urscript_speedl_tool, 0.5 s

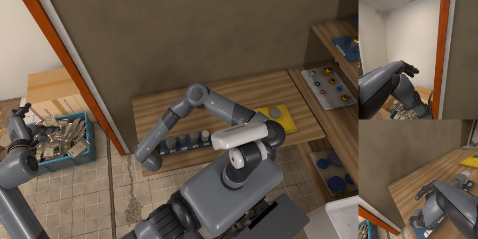R -185 1071 507, -59 71 39, 65 13 75, 27, tips 17 16 124, 26 77 125, 6 43 75, -13 40 67. L -464 638 386, 13 67 73, 81 36 -47, 96, tips 17 13 122, 29 -106 123, 6 -107 125, -18 -107 121. Camera 1208, -2 86 51, 100 2 0

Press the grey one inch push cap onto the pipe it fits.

speedl(in_tool([0.046, 0.074, -0.099, 0.04, 0.20, 0.00]), a=5) # right
rq_move(75) # right
set_thumb([0.000, -0.051, -0.002]) # right
set_index([0.004, 0.051, -0.002]) # right
set_middle([0.000, 0.000, 0.000]) # right
set_ring([0.000, 0.000, 0.000]) # right
speedl(in_tool([0.000, 0.000, 0.000, 0.00, 0.00, 0.00]), a=5) # left
rq_move(0) # left
set_thumb([0.000, 0.000, 0.000]) # left
set_index([0.000, 0.000, 0.000]) # left
set_middle([0.000, 0.000, 0.000]) # left
set_ring([0.000, 0.000, 0.000]) # left
